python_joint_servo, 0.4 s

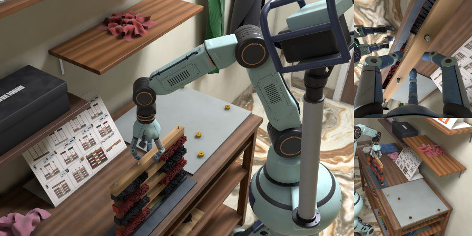R joints -12 12 101 1 59 38, 443 102 277, 0 4 -100, 89 -45 -2, 44, tips 0 -33 146, 25 15 146, -25 14 145. Torso joints 285. Base. Camera 183 1177 1289, 12 -78 -61, -99 -14 -1
arm.servo_j([-0.207, 0.212, 1.769, 0.017, 1.032, 0.662])
arm.gripper.move(0.044)
arm.move_thumb(0.000, -0.033, 0.146)
arm.move_index(0.025, 0.015, 0.146)
arm.move_middle(-0.025, 0.014, 0.145)
torso.move(0.285)
base.move(0.000, 0.000, 0.000)

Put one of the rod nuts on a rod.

arm.gripper.move(0.068)
arm.move_thumb(0.000, -0.047, 0.151)
arm.move_index(0.040, 0.023, 0.150)
arm.move_middle(-0.041, 0.023, 0.150)
